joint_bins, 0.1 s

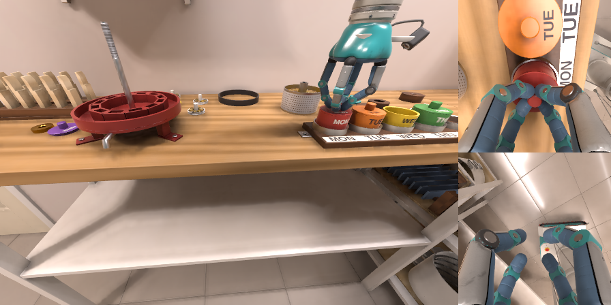R joints 47 129 -74 109 117 -62 -141, 242 -619 104, 1 1 -100, -65 76 0, 30, tips 0 -22 123, 22 0 123, 0 21 123, -22 0 123. L joints 96 5 -78 40 -85 86 -57, 542 -34 68, 0 0 -100, -34 -94 1, 9, tips 0 10 122, 9 0 122, 0 -13 122, -13 0 123. Torso joints 421. Base. Head 24 34. Camera 158 35 172, 76 33 -56, 40 -92 0

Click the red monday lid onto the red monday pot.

128 128 128 128 128 128 128 60 128 128 128 128 128 128 128 128 128 128 128 128 128 128 128 128 128 128 128 0 128 128 128 128 128 128 128 128 128 128 128 128 128 128 128 128 128 128
